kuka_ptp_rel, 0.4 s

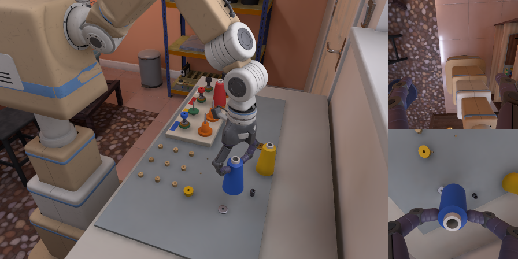R joints 20 136 -113 97 -4 36 105, -94 -680 1002, 0 0 -100, 84 -55 0, 35, tips 0 -27 130, 0 25 130. L joints 120 3 -122 73 -70 36 -112, 455 134 1057, 0 0 -100, 0 -100 0, 126, tips 0 75 146, 0 -74 147. Torso joints 546. Base. Camera -581 -748 1480, 75 27 -60, 34 -94 0

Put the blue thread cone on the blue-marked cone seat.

R: PTP_REL {A1 -8.83, A2 7.59, A3 17.12, A4 14.17, A5 -4.38, A6 -4.45, A7 6.24}
R: GRIP(20.2)
L: PTP_REL {A1 0.03, A2 0.01, A3 0.06, A4 0.10, A5 -0.02, A6 -0.05, A7 0.09}
